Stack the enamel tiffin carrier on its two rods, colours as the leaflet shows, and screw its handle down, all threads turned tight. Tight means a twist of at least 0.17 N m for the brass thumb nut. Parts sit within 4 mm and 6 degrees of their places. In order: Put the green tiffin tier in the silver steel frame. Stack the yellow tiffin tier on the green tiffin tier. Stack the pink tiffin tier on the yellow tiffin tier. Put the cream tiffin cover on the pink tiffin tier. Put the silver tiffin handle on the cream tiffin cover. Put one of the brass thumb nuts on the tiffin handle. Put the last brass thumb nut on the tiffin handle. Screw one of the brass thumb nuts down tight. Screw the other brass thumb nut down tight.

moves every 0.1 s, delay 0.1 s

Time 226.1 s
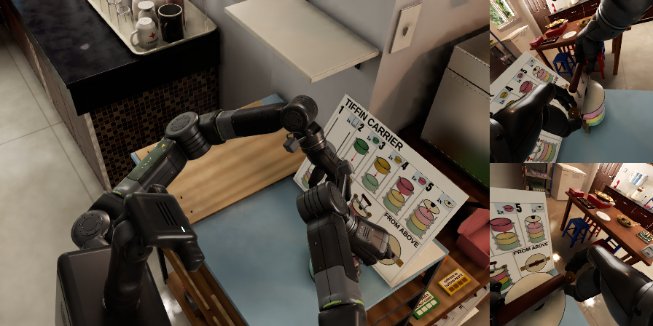C546 R567721398507596528597500476026t512525624i525565626m506567626r490541557l478541551e539688309 L548721429492596472404500527026t520473624i523432626m505433625r490458556l478459551e462709475

R501499499500455500500m501503500l501498506 L497499498500457500500t497502500l500501503
R502499498501455500500i499501500m501500500l500499503 L497499498500456500500t497501500m501499501e492479498
R502499498501466500500t501500500r500500502l500500503 L498499499499466500500t497501500r500501505l501502503
R501499499501482500500r500500502l500500502 L499498499500483500500l500501503
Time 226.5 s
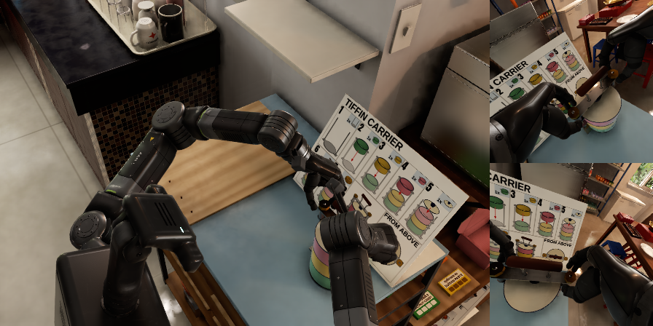C546 R567721397489596527593500536033t514523624i524571626m506571625r490540563l478540556e542696298 L548721428509596473405500468031t517476624i523430626m505430625r490459560l478459554e458701475

Rr500500502 Lr500500504
Rr500500502 L498499500500500500500r500500502l500500502
Rl500500501 Lr500500502
Rt500503500i500496500m500496500r500500501l501499502 Lt499496500i500504500m500504500l501501503
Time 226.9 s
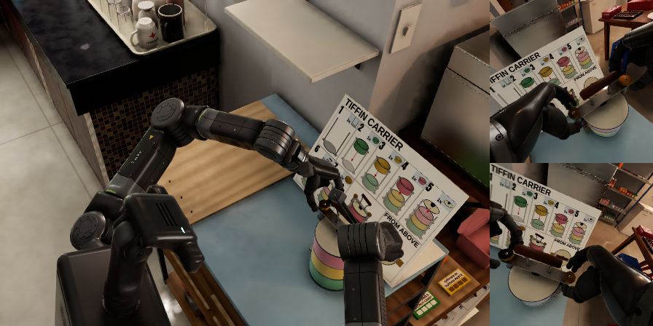C546 R567721397487596526589500545033t515523624i524570626m507571625r490540565l478540558e542697297 L548721428512596473408500461032t516477624i523430626m506430626r490460565l478461557e458701475

Rt500505500i500494500m500495500 Lt499495500i500506500m500505500
Rm500495500 Lt500495500i500506500m500506500
Rt500504500i500494500m500495500 Lt500495500i500506500m500506500
Rt500504500i500494500m500495500 Lt500496500i500502500m500501500
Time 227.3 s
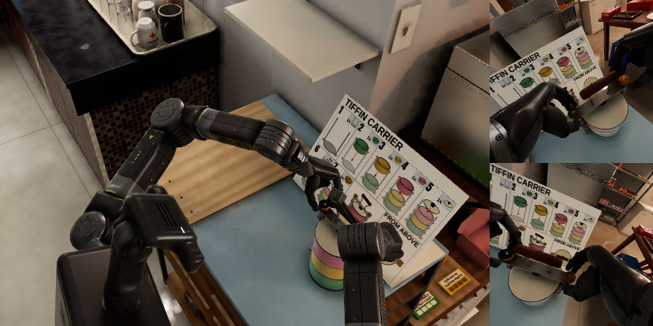C546 R567721397487596526590500544023t515527624i524565626m507566625r490540566l479539560e542697297 L548721428512596473408500461023t515472624i524435626m506434626r490460566l479461560e458701475

Rt500499500i500494500m500499500 Lt500499499i500503499m500502499
Rt500501500i500498500m500498500 Lt501492498i499506498m500505498r500500499l500499498
Rt501508498i499496498m499495498r500500499l500500499 Lt501485495i499509497m500509496r500500497l501500497
Rt501515496i499494497m499492497r500500497l500500497 Lt502482495i498510497m500510496l501500497
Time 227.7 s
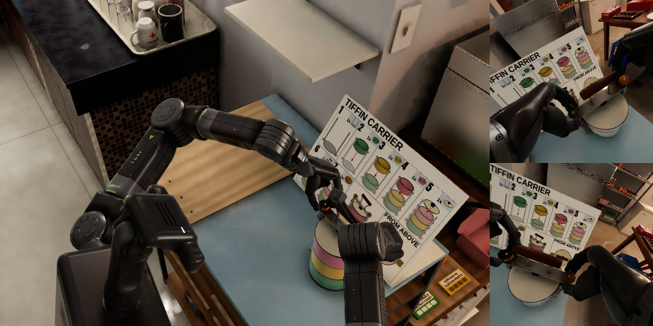C546 R568721397487596526590500544020t515528624i524561626m507565626r490540566l479539560e542697297 L548721428512596473408500461020t515470624i524436626m506436626r490460565l479461558e458701475

Lr500500497l501500497
Ri499494498m500492497r500500497l501500497 L499498499500504500500t501483495i498510497r500500497
Rr500500497l501501497 L500498500500518500500l500500498
L501498501500533500500m499510496r500500497l500500498
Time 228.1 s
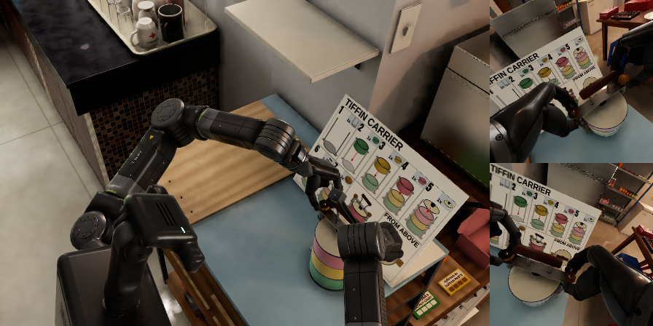C546 R567721397487596526590500545018t515529624i524560625m506564626r490540563l479539556e542697297 L548721428510596473406500465019t515470624i523437626m506436625r490460561l479461555e458701475

Rt502514496i499493498r500500497l500500498 L501498501500541500500e508518501
Rr500500497l500500498 L501498500500542500500r500499497l500499498
Rm499491496l500500498 L502498500500543499500
Rt501515496r500501497l500501498 L501499499499539499500
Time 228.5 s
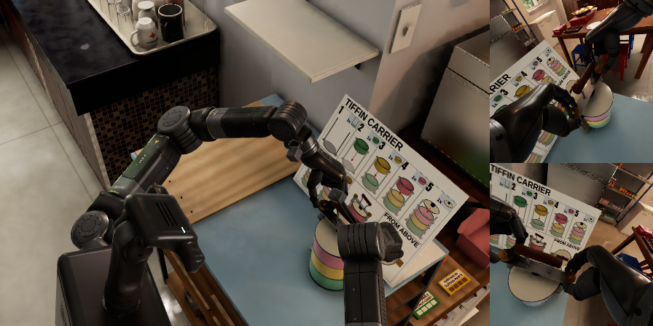C546 R567721397487596526590500544018t515529624i524560625m506564626r490540559l479540553e542697297 L549721428492596472404499527018t518470624i523437626m505437625r490459558l479460553e463709474

L500499499499525499500t497482494m501507497r499499498l500499499
Rt502516496l500501499 L499498499500511500500
Rt502517495i498493498m500491497r499501499l500501499
Rt502518494m500490496 Li499512496m500506498r500498499l500499499
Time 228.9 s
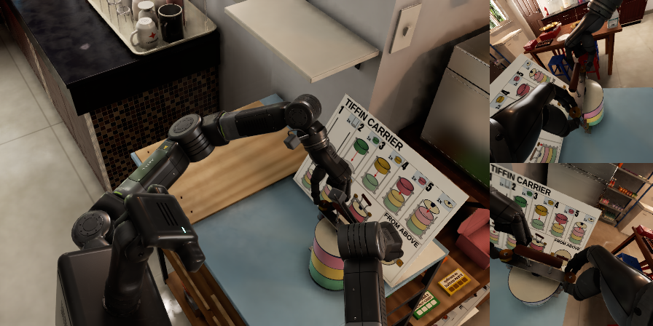C546 R567721397487596526590500545018t515529624i524560625m506564625r490541557l479541552e542697297 L549721429486596474412500548018t515470624i523436626m506438625r490459557l478459552e468711472

Rt502519494i498492497r499501499l500501499
Rt502518494r500502499
hold
R499498498
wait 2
Rt502517495 Lt500484495i498511497
Rt501508498i499496499m500495498 Lt500492498i499505499m500503499
R499498498500501500500t500499500i500501500m500500501 Lt500501500i500499500m500499500
Rm500501500
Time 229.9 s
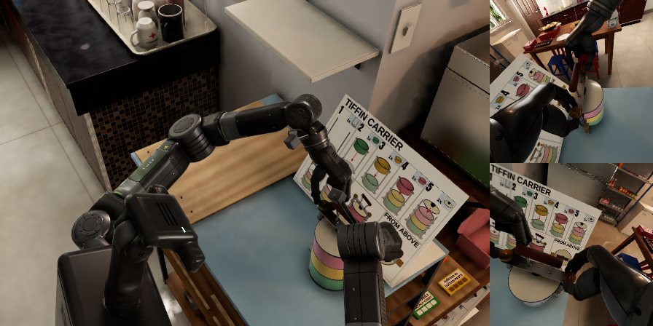C546 R567721397487596526590500545018t514529624i523560625m506564626r490543556l478542551e542697297 L549721429486596474412500548018t515470624i524435626m506438625r490457556l478458551e468710472

R499498498500501500500t500499500i500502500m500502500 L498499498500498500500t500502500i500499500m500498500
R499499499500501500500t500498500i500501500m500502499 L497499498500482500500t500502500i500498500m500498500e485495509
Rt500497500i500503500m500503500 L496499499500465500500t500503500i500497500m500497500
R498499499500502500500t500494500i500508500m500504500r500499502l500499501 L495498499500455500500t501505500i500495500m500494500r500501502l500500502
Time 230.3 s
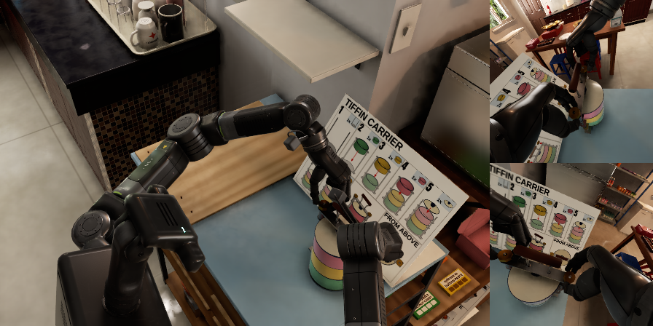C546 R567721397487596526590500543023t514527624i524563626m506567626r490543556l478542551e542696297 L549721428490596473406500533024t514473624i524433626m505435625r490457556l478458551e463708475

R498499499t500496500i500509499r500498506l501498505 L496499498500453500500m501495500r500502506l500501503
R499499499500502499500t501498500i500505499r500498504l500498504 L497499498500453500500t500502500m501496500r500502504l501503504
R499499499500503499500i500501500r500499507l501499506 L497499498500453500500i499500499m501499500r500503504l501502505e498476493
R499499500500503500500r500499505 L498498497500453500500r500502504l500500503
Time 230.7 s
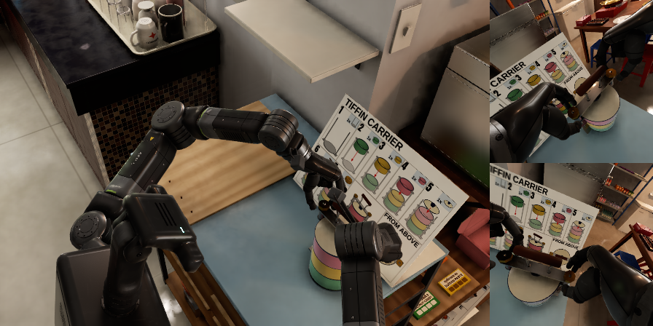C546 R567721397488596527591500541033t514523624i524571625m506570626r490541560l478540554e542696297 L548721428506596472403500478032t515477624i524429626m506430625r490459560l478460554e458703476

R498498500500502500500r500499505l501500504 L498498497500457499500l500500503
R499500499500501500500r500500502l500500502 L499499498500472500500e513484484
Rr500500501 L499499499500488500500r500499502l501501502
hold
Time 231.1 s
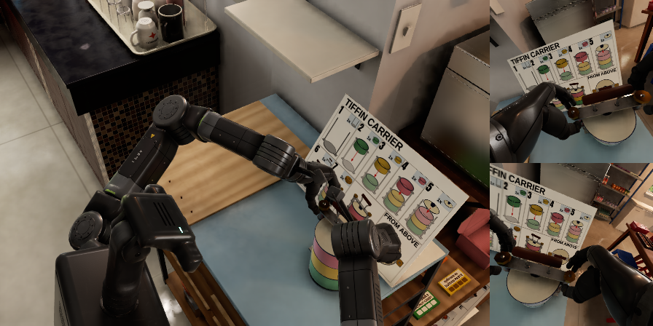C546 R567721397489596527592500538033t515523624i524571625m506571626r490540566l479539559e542696298 L548721428521596480430501428032t515477624i523430625m507430625r490461564l478461558e461693470

hold
hold
hold
Rt500502500i500497500m500496499 Lt500497500i500501500m500502500
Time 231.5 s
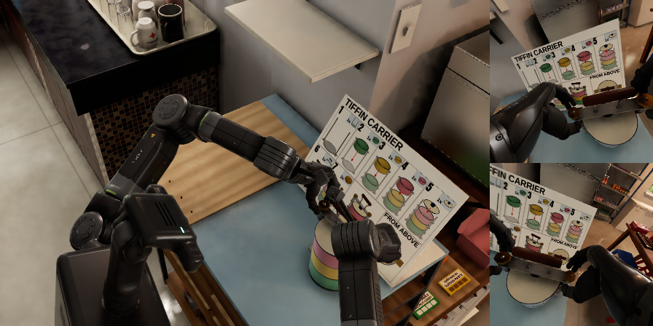C546 R567721397489596527592500538033t515523624i524571625m506571626r490540566l478539559e542695297 L548721428522596480431500428032t515477624i523430625m507430625r490460566l479461559e461693470

Rt500504500i500495500m500494499 Lt500495500i500504500m500505500
Rt500504500i500495500
Rt500504500i500495500m500498500 Lt500496500i500504500m500505500
Rt500504500i500495500m500501500 Lt500496500i500504500m500499500
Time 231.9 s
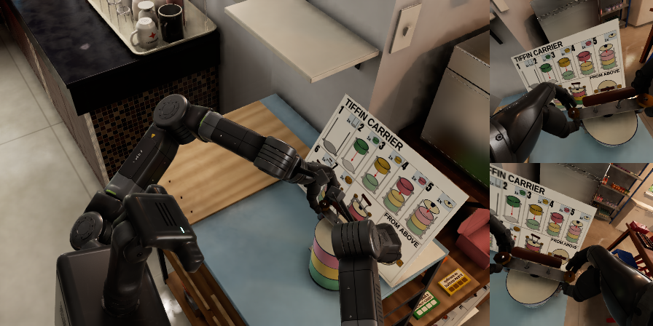C546 R567721397489596527592500538024t515527624i524565625m506567625r490540566l478539559e542695297 L548721428521596480431500428023t515472624i523433625m507434625r490460566l479461559e461693470

Ri500495500m500501500 Lt500496500m500499500
Rt500504500i499500500 Lt500498499i500501500m500503499
Rt500502499i499497499m500498499 Lt501491497i499504499m499507498r500499498l500499498
Rt500508498i499494498m500495498r500500498l500500499 Lt501490497i499505498r500500497l501500497
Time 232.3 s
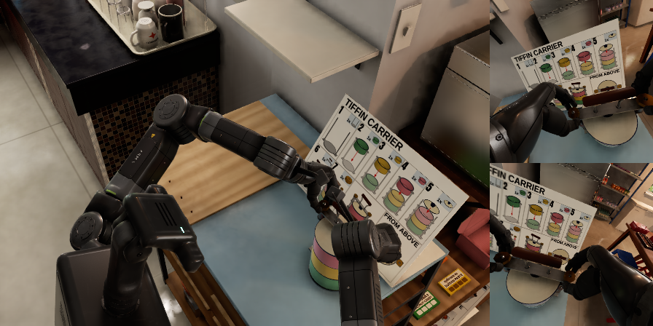C546 R567721397489596527592500538022t515529624i524564626m506568625r490540566l478539559e542695297 L548721428521596480431500428022t515470624i524434626m507433625r490460565l479461559e461693470

Rt501514496i499490497m500492497r500500497l501500497 Lt501488497i499507498m500507498l501500497
R499498499500503500500t501513496 L499499499500502500500t501487496r500500497l501500498
R498498499500513500500r500500497 L499499500500513500500i499507498m500507498r500500497l500500498
R498498499500525500500r500500497l501500498 L500499500500525500500t501487496l500500498
R498498500500532500500l500500498 L500499501500532500500t501486496i499508498r500500497l500500498
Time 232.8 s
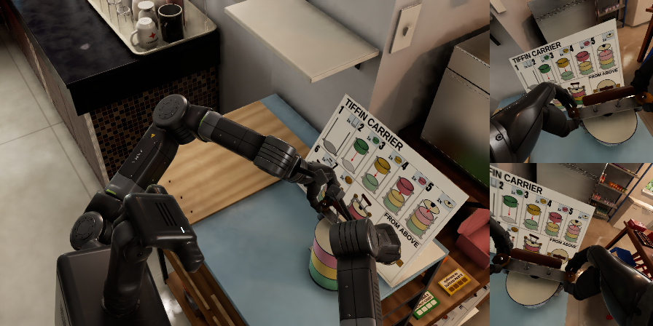C546 R567721397492596528596500528019t514531624i524562625m507566625r490540562l479539556e541693300 L548721428519596478423500436019t516469624i524435625m506435625r490460561l479461555e459696472

R498498500500532499500t504514496i498491497m499493498r500500497l500500498 L500498501500532500500t499484495i499508498m500509497l500499498
R499498499500522499500t507516495i498491497m499491497l500500498 L500498501500521499500t498482494i499509498r500499497l500499498
Rt510518495i498490497m499490497r500501497l500501498 Lt495482494i499510497m500509497l500499498
Rt510519494i497489496l500501498 L499498499
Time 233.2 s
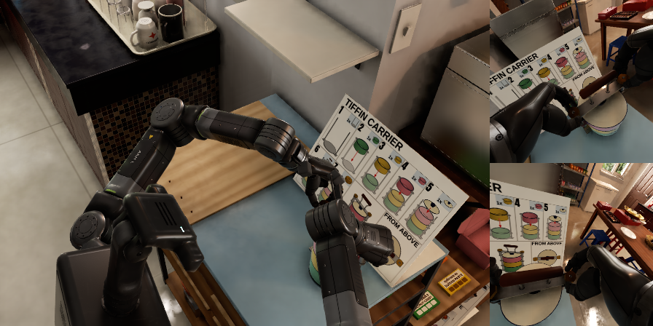C546 R567721397503596529600500492018t510531623i524562625m506566625r490540559l479540554e539689306 L548721428510596473406501467017t520469624i523436625m506437625r490460558l479460553e458701475

Rt510520494 Lt493481493m500507497r499499499l500499499
Rr499501498l500501499
hold
Lt492482493r500498499
Rt503519494r500502499l500501499
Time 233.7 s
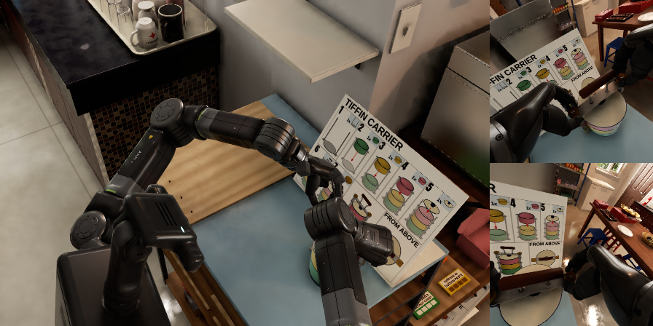C546 R567721397503596529600500492017t517531624i523561625m506565625r490542556l478542551e539688307 L548721428511596473406501466017t519468624i524436625m506436624r490457556l478459551e458701476

hold
Lt491482493
Rt502516494i499492497m500493497 Lt495485495i499508498m500506498
Rt501507498i500496499m500497499 Lt496494498i500503499m500503499
Rt500499500i500501500m500501500r500499500 Lt500501500i500499500m500499500
Rt500499500 Lt500501500i500499500
Rt500499500i499502500m500502500 Lt500502500i500498500m500498500
Rt500498500i500502500m500502500 Lt499502500i500498500m500498500
Rt500496500i500505500m500505500r500500501l500500501 Lt499505500i500496500m500496500
Rt499494500i500507500m500505500r500500503l501498503 L499499499t497506500i500495500m500495500r500500503l500501504
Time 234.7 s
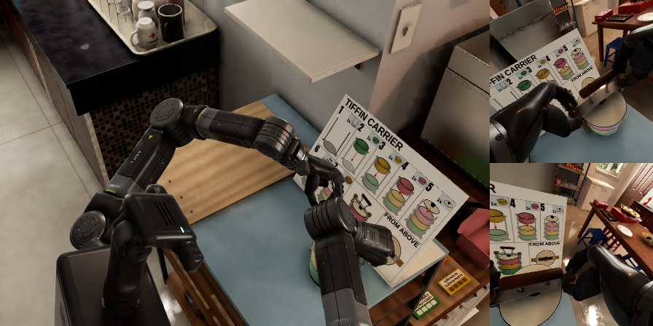C546 R567721397503596529600500492024t516527624i524565625m506568625r490542556l478542551e539688307 L548721428510596473406501467025t519472624i524432625m505433625r490457556l478459551e457701476

Rm500503500r500499504l501498506 Lt497505500i500497500m501496500r500501504l500501503
Rr500498507l500499503 Lt497503500r500502507l501502506
Rr500500504l501498503
Ri500501500r500500504l501498503 Lt498501500r500500503l501501504
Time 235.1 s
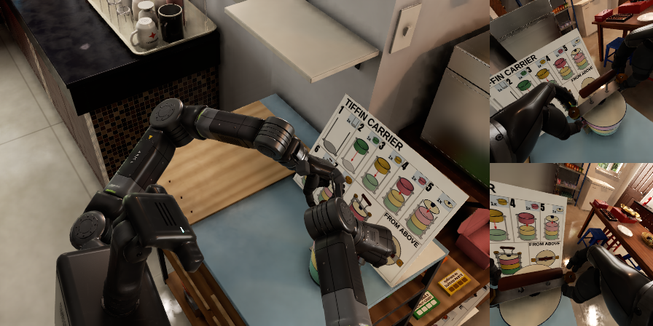C546 R567721397503596529600500492033t516523624i523571625m506571625r490541562l478540555e539688307 L548721428510596473406501467033t516477624i524429625m506429625r490459563l479461557e457701476

Rr500500502l501499504 Lr500500502
Rm501500500r500500502 Lr500500502l500500502
Rr500500502 Lr500501502l500500501
hold
Rr500499501 Lr500501501
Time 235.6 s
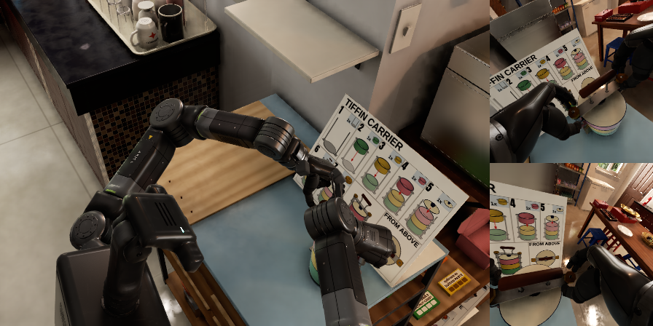C546 R567721397503596529600500492034t516523624i523571625m507571625r490540566l479539559e539688307 L548721428510596473406501467034t515477624i524429625m506429625r490460566l479461559e457701476

hold
L499498499
Le499495499
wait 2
L499499499500500501500
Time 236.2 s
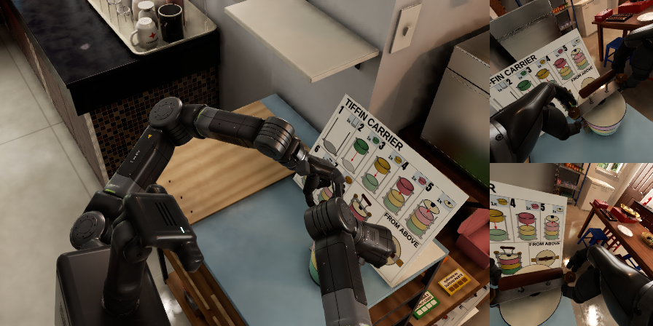C546 R567721397503596529600500492034t516523624i523571625m507571625r490540566l479539559e539689307 L548721428510596473406501467034t515477624i524429625m506429625r490460566l479461559e457700475

hold
R499499499500495500500t500501500 L499499498500496500500t500499500
R499499498500483500500t500507499i500497499m499497499r500500499l500500499 L499499498500485499500t500493499i499503500m500502500r500500499l500500499
R500499497500473500500t500501500i500499500m499500500r499500500l500500501 L499499498500476500500t500499500i499500500m500500501r500499500l501500500
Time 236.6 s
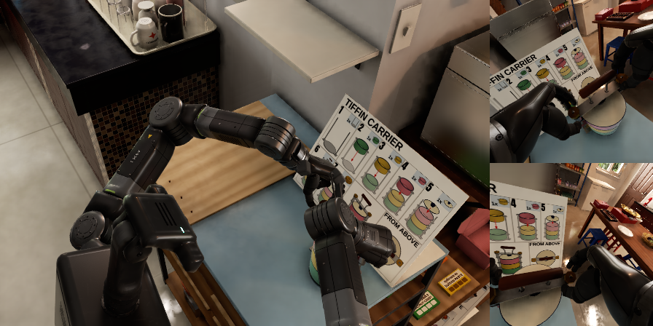C546 R567721397502596529600500494034t516523624i523571625m507571625r490540566l479539559e539689306 L548721428510596473406500465034t515477624i524429625m506429625r490460566l479461559e457700475

R502499496500468500500t500507499i500496500m500496500r500500499l500500499 L500498497500471500500t501493499i499504500m500503500r500500499l500500499
R501499497501471500500t499497501i500501501m500501501r500500501l500500501 L499498497501474500500t500503500i500499500m500500501r500500501l500500501
R500499498501483500500 L499499498501485500500t500503501m499500500
L499499500m500499500
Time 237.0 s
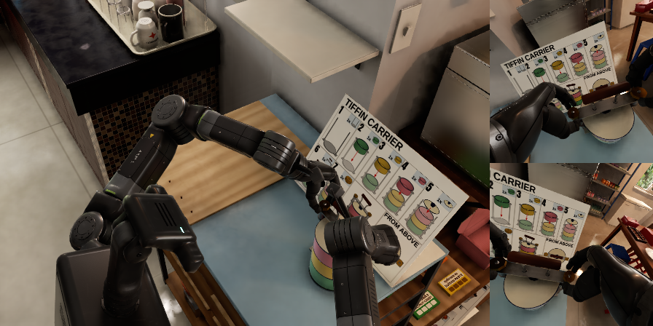C546 R567721396490596527593500536028t515526624i523569625m506569625r490540566l479539559e542696297 L548721427520596479426501433028t515473624i523431625m506430626r490460566l479461559e461694470

R499498501t500498500
L498498501500500500500
Rt500503500i500497500m500498500 Lt500497500i500501500m500502500
Rt500505500i500494500m500495500 L499499499t500493500i500504500m500505500
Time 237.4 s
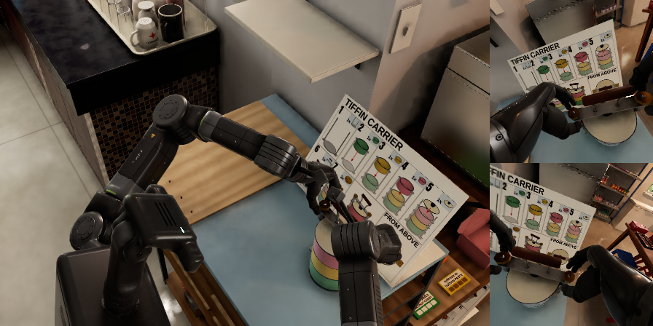C546 R567721396489596527593500538032t515523624i523570626m506570625r490540566l479539560e542696297 L548721428520596479427500431032t515477625i523429625m506430625r490460566l479461560e461694470

Rt500505500 Lm500505500
Rt500505500i500494500m500495500 Lt500494500i500504500m500505500
Rt500504500i500494500m500495500 Lt500495500i500504500m500500499
Rt500501499i500498499m500499499 Lt500499499i500504500
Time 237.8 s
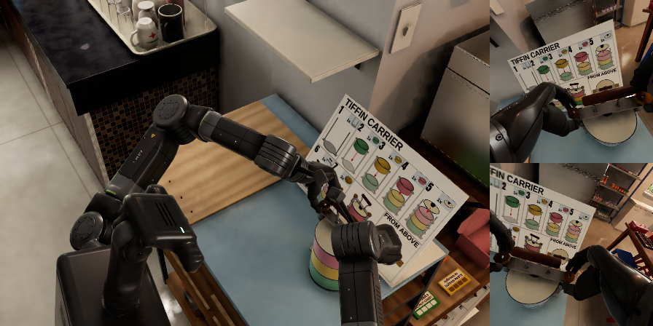C546 R567721396489596527593500538022t515528625i524565626m506566626r490540566l479539560e542696297 L548721428520596479427500431022t515471625i523433625m506434626r490460566l479461560e461694470

Rt501509497i499495498m500496498r500500498l500500498 Lt500497499i500501500m500503499
Rt502517494i498491496m500492496r500500497l501500497 Lt501489497i499504499m500507499r500500498l500500498
R498498499500501500500t502521493i498489496m500490496 L499499500500501500500t501483495i499506498m500510498r500500497l501500497
R498498499500510500500r500500497l501501497e497491506 L499499500500510500500
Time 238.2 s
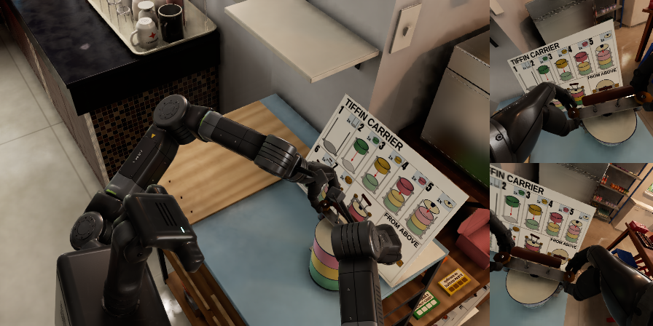C546 R567721396489596527593500537019t515530624i524563625m506564625r490540564l479539558e542696297 L548721428520596479427500431020t515469625i523435625m506434626r490460565l478461559e461694470

R498498499500523500500t502519494r500500497 L500499501500523500500i499507498m499509497r500500497l501499497
R497498500500531500500i498489497l501500498 L500499501500531500500i499506498r500500497
R497498500500533500500t505519494r500500497l500500498 L500498501499533500500t500484495i499506498l501500498e492517512
R498498499500524500500 L500498501499523499500t498482494i499507498m500509497r500500497l500500498
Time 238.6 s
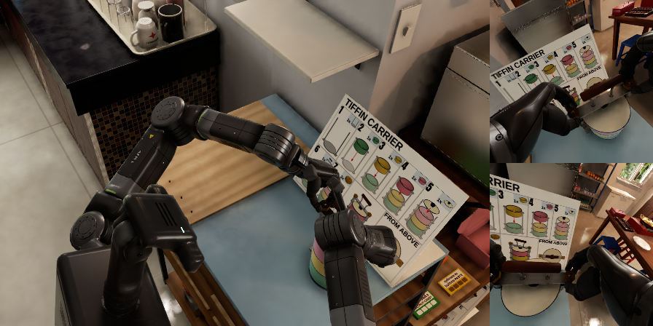C546 R567721397498596529600500507018t511531623i524563625m506564625r490540561l479540555e540691301 L548721428512596474410500457018t518468624i523435625m505436625r490460562l479460556e459698474

Rt509518494r500500497l500500498 L499498500500511499500t496480493i499509498m500509497l500500498
Lt495479492r500500497l500500498
Rt511519494m499490496r500501498l500501498 Lt494479492i499509497r500499497l500499498
Lt493480492
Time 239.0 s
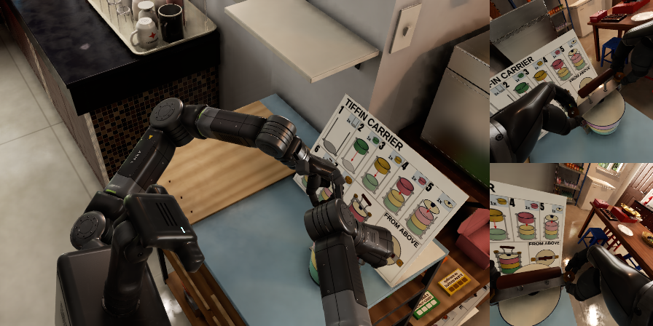C546 R567721396502596529600500492017t510531623i524563625m506564625r490540558l479540553e539688306 L548721428509596473404501471017t520467624i523435625m505436625r491460558l479460553e457701475

Rt512519494
Rr499501499l500501499
Lt492480492r499499499l500499499
hold
Rt513519494i498489496r500501499
Lt491480492m501509496r500498499
hold
